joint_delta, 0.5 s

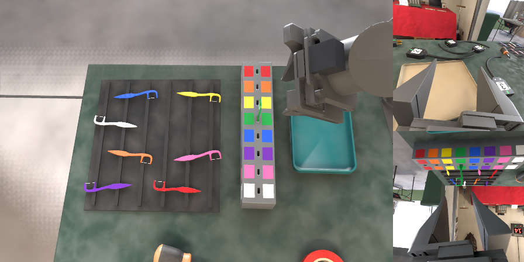R joints 33 -39 137 47 123 23, 270 -257 126, 70 -19 -69, 8 98 -19, 44. L joints -70 13 147 71 9 37, 270 370 135, 89 -45 -9, -46 -89 -3, 75. Camera 386 -32 582, 3 -38 -93, -100 7 -6

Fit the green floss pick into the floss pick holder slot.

done
